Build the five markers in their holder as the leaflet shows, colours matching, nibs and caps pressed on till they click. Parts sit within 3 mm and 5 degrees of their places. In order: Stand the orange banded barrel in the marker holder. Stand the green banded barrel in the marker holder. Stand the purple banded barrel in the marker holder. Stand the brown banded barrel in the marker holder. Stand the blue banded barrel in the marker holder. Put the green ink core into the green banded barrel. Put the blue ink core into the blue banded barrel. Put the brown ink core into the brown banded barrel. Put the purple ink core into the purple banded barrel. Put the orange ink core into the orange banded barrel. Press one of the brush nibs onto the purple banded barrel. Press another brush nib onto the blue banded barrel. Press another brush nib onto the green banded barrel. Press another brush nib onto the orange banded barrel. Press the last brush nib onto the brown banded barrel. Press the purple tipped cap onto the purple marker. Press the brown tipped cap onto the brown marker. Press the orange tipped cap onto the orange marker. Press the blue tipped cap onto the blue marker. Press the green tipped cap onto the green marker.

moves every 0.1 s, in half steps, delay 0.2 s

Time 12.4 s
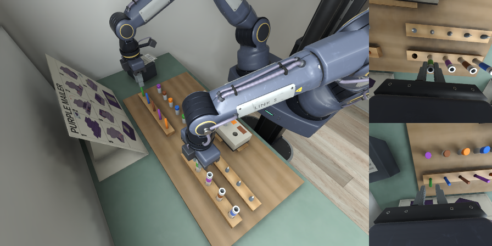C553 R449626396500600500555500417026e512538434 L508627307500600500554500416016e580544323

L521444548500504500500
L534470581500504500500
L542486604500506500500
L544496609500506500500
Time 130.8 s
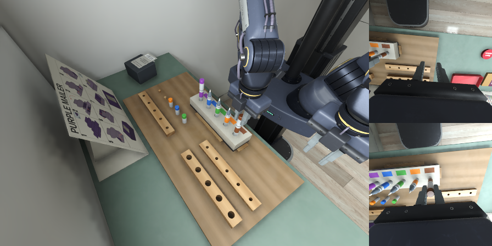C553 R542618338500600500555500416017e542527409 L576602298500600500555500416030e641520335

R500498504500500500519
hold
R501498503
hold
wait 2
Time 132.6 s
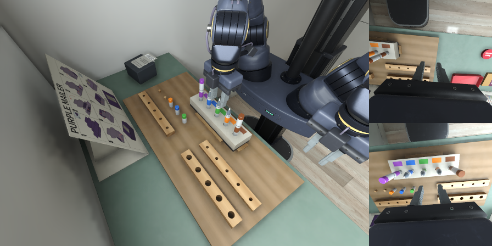C553 R522610353500600500555500416036e538523424 L576602298500600500555500416030e641520335

R413540568
R413542568
R413544568
R417546565
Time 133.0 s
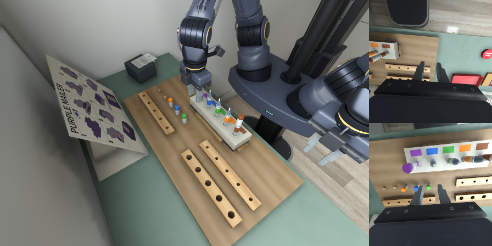C553 R504619367500600500555500416036e532525430 L576602298500600500555500416030e641520335

R423548561
R438550550
R461544532
R483526515
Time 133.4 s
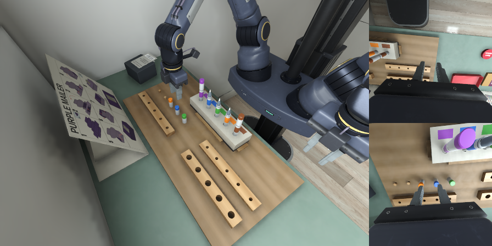C553 R486629380500600500555500416036e525528433 L576602298500600500555500416030e641520335

hold
hold
R502498501
hold
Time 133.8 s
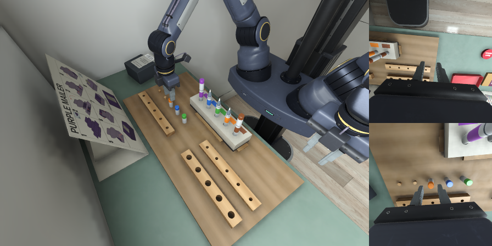C553 R481635384500600500555500416036e522531433 L576602298500600500555500416030e642520335

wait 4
R503510499
R503524499
R502540501
R501544503
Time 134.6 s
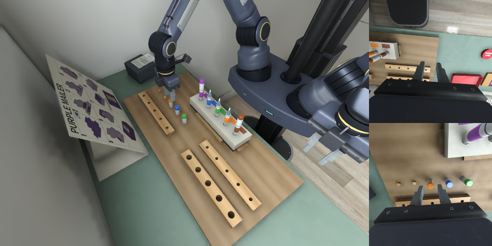C553 R481637384500600500555500416036e522531433 L576602298500600500555500416030e641520335

R501536503
R502520501
R502508501
hold
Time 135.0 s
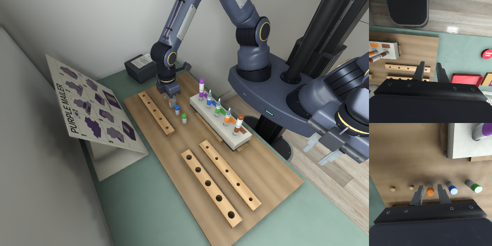C553 R481645384500600500555500416036e518534430 L576602298500600500555500416030e641520335

hold
R501498503500500500464
hold
hold
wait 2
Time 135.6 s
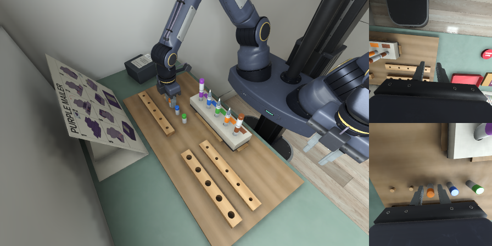C553 R481646384500600500555500416036e518534429 L576602298500600500555500416030e642520335

hold
R500496500
R503478499
R505454498
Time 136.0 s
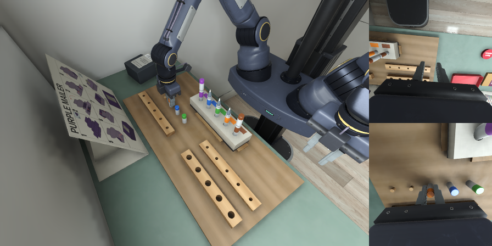C553 R481646384500600500555500416017e518534429 L576602298500600500555500416030e642520335

R511426494
R520408489
R534406480
R547414470
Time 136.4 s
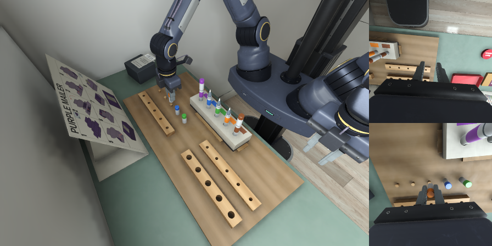C553 R482634383500600500555500416017e522531432 L576602298500600500555500416030e642520335

R562426461
R573440454e526484504
R579454450
R580464448
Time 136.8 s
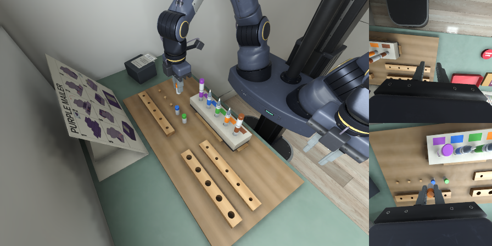C553 R493617376500600500555500416017e530525436 L576602298500600500555500416030e641520335

R585466446
R587468445
R584470448
R586472444
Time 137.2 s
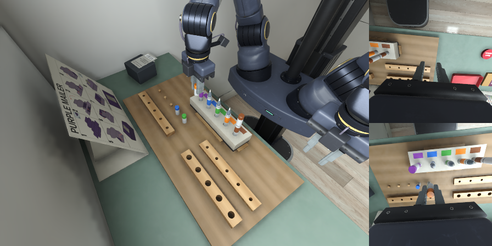C553 R510609365500600501555501416017e535523434 L576602298500600500555500416030e641520335

R586478444
R582490449
R561508462
R535522478
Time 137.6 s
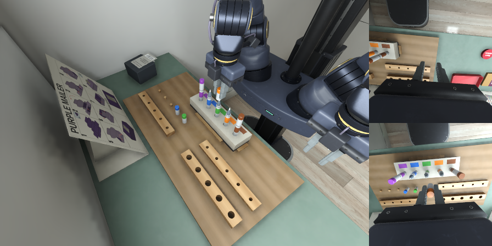C553 R528604353500600501555501416017e539522427 L576602298500600500555500416030e641520335

R515518491
R504506500
hold
hold
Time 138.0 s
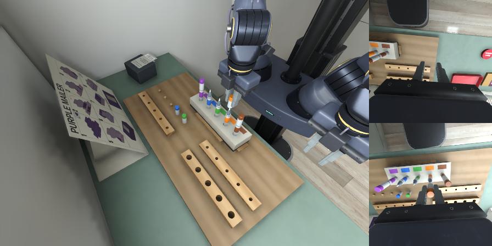C553 R535608348500600500555500416017e541523422 L576602298500600500555500416030e641520335

hold
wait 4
R502512505
R504528506
R502540505
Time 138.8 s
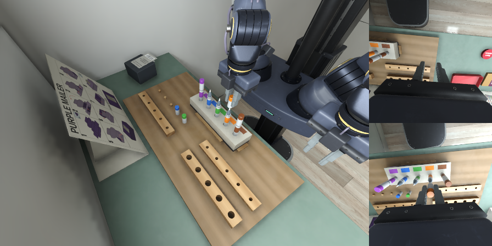C553 R535608348500600500555500416017e541523422 L576602298500600500555500416030e641520335

R501542503
R501536503
R501528503
R501516503
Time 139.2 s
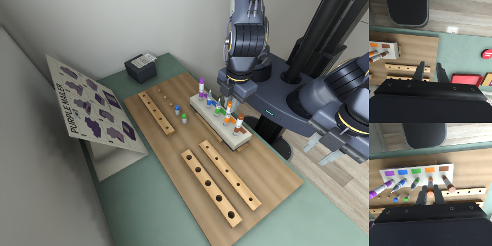C553 R535616349500600501555500416017e540524420 L576602298500600500555500416030e641520335

R501514503
hold
R501514503500500500500
hold
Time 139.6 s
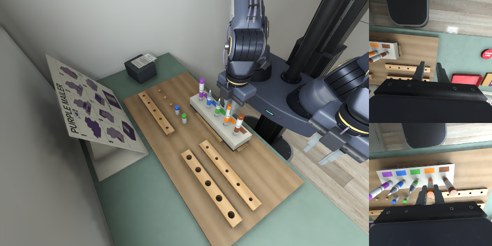C553 R535618349500600500555500416017e539524418 L576602298500600500555500416030e641519335

hold
R500506504
R500500504500500500519
R501498503
R501498503
hold
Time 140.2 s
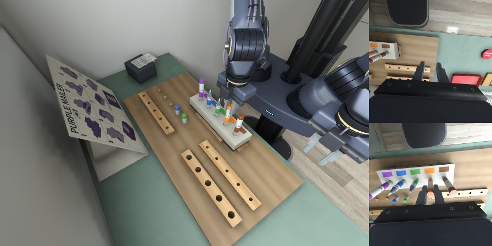C553 R535618349500600500555500416017e540524419 L576602298500600500555500416030e641520335

hold
hold
R501496503
R501478503
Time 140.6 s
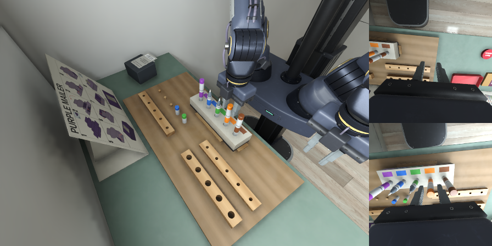C553 R535618349500600500555500416036e540524419 L576602298500600500555500416030e641520335

R499456502
R491440507
R477440514
R453466526
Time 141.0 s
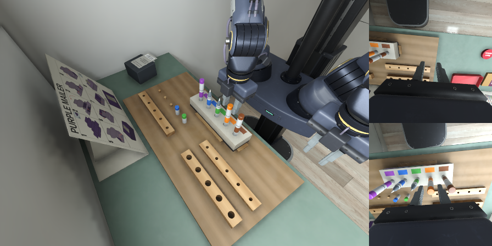C553 R535614349500600500555500416036e540523420 L576602298500600500555500416030e641520335

R433502537
R422534542
R424548542
R423558544
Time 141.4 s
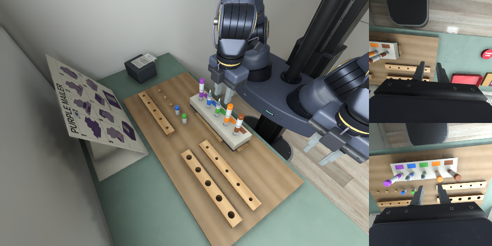C553 R526607353500600500555500416036e539522426 L576602298500600500555500416030e641520335

R424558542
R428558539
R428558539
R425560540
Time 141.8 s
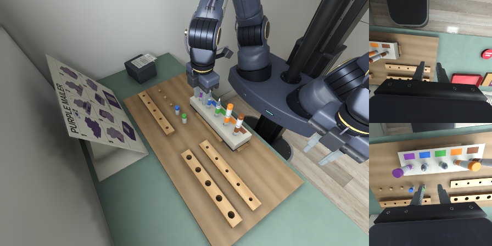C553 R510618362500600500555500416036e533525428 L576602298500600500555500416030e641520335

R428556539
R443544533
R458532524
R479516513
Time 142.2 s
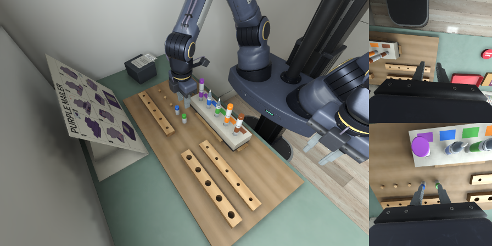C553 R494631370500600500555500416036e525529427 L576602298500600500555500416030e641520335

R493504506
hold
hold
hold
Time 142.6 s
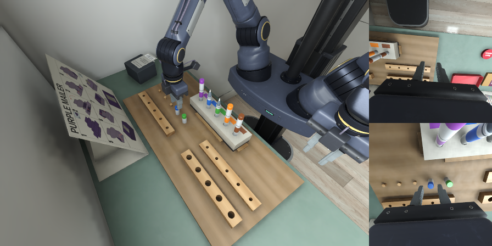C553 R488635373500600500555500416036e522531427 L576602298500600500555500416030e642520335

hold
hold
R503500499
hold
R502498501
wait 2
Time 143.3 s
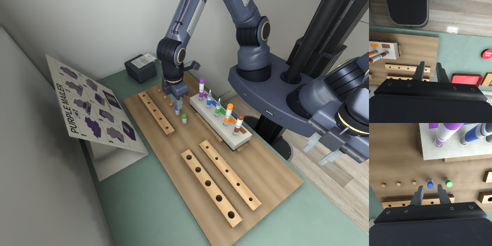C553 R488635373500600500555500416036e522531427 L576602298500600500555500416030e641520335

R501512503
R501524503
R501538503
R502544501
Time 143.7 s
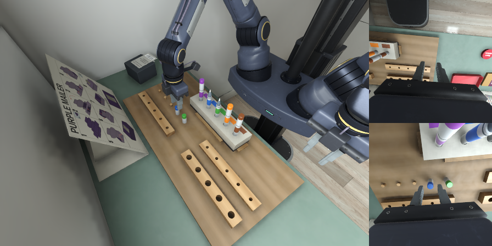C553 R488637373500600500555500416036e522531427 L576602298500600500555500416030e641520335

R502536501
R502522501
hold
hold
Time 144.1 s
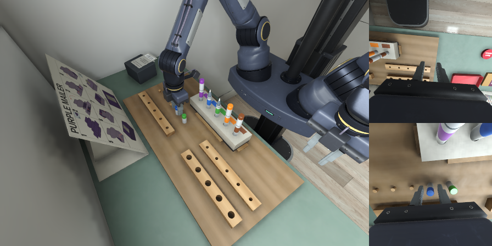C553 R488645373500600500555500416036e519534424 L576602298500600500555500416030e641520335

R499498502
R499498502500500500464
hold
hold
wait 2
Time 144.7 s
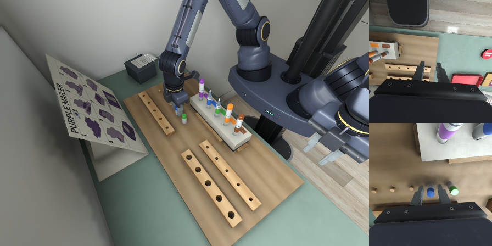C553 R488645373500600500555500416036e519535423 L576602298500600500555500416030e641520335

hold
hold
hold
R502488501
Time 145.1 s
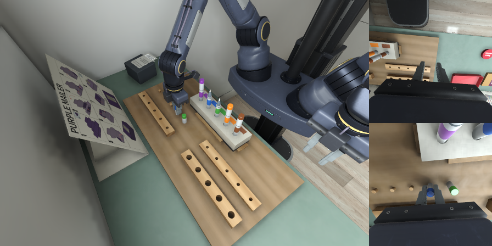C553 R488645373500600500555500416017e519535423 L576602298500600500555500416030e641520335

R504470502
R508444501
R515420500
R524408499
R535404499
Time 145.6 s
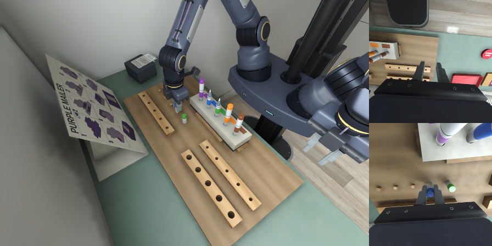C553 R489639373500600500555500416017e521532426 L576602298500600500555500416030e641520335

R546412498
R558416496
R569424496
R577432497
